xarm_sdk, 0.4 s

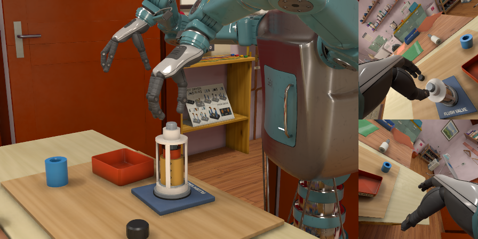R 526 -182 260, 0 0 -100, 100 0 0, 96, tips 15 -12 123, 21 106 124, 4 106 125. L 481 186 219, 1 1 -100, -85 -53 -1, 49, tips 15 -15 124, 21 -79 126, 4 -79 126. Base. Camera 670 1128 447, -21 -94 -25, -98 22 -1
right.set_servo_cartesian([526.2, -182.1, 260.1, -179.9, 0.0, 90.0])
right.set_gripper_position(850)
right.move_thumb(15.0, -12.0, 123.1)
right.move_index(21.2, 105.6, 124.3)
right.move_middle(4.0, 106.3, 125.3)
left.set_servo_cartesian([480.7, 185.9, 218.5, -179.4, 0.1, -58.1])
left.set_gripper_position(432)
left.move_thumb(14.9, -14.9, 124.5)
left.move_index(21.0, -78.8, 125.6)
left.move_middle(3.7, -78.7, 125.5)
base.move(0.0, 0.0, 0.0)

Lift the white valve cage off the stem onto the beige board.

right.set_servo_cartesian([526.3, -181.7, 260.3, -180.0, 0.0, 90.0])
left.set_servo_cartesian([473.0, 174.3, 209.6, -179.9, 0.1, -61.1])
left.set_gripper_position(433)
left.move_index(21.1, -78.5, 125.6)
left.move_middle(3.7, -78.5, 125.5)
base.move(0.0, 0.1, 0.0)
